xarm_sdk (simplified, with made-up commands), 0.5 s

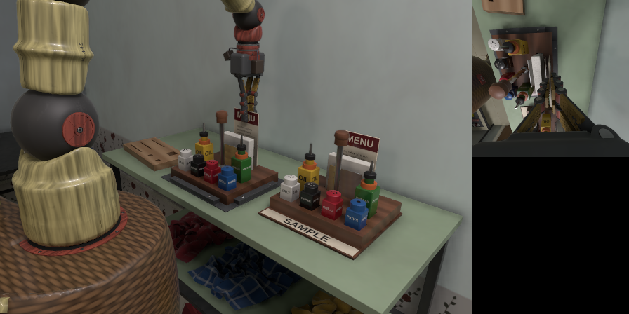R 604 -15 180, 0 0 -100, 98 -22 0, 2. Base. Camera -282 -547 460, 78 50 -37, 54 -84 1
arm.set_servo_cartesian([604.4, -15.2, 179.9, -179.8, 0.1, 77.3])
arm.set_gripper_position(10)
base.move(0.0, 0.0, 0.0)

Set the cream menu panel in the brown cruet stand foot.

arm.set_servo_cartesian([607.8, -15.9, 167.7, -179.4, 0.5, 77.3])
arm.set_gripper_position(3)
